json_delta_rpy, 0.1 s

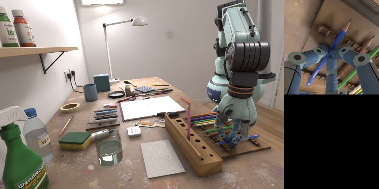R 339 533 29, 0 -10 -99, 0 -99 10, 4, tips 0 -15 149, 6 4 146, -6 4 146. Base. Camera 669 903 328, -16 -94 -30, -98 19 -7

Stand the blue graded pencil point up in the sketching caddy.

{"arm": {"position": {"x": 0.7, "y": -0.2, "z": 7.1}, "grip": 0.00}}
